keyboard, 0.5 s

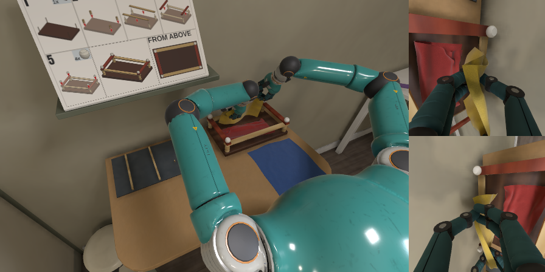R 250 537 833, -21 83 52, 34 56 -75, 0, tips 0 -4 143, 12 2 144, -12 4 145. L 107 583 762, -16 82 55, -34 -57 75, 0, tips 0 10 143, 12 -2 145, -12 -2 145. Base. Camera 719, -2 69 72, 100 3 0

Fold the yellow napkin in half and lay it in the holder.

R> d1 f14 s2 k2 L> d1 f18 s4 k1 l1
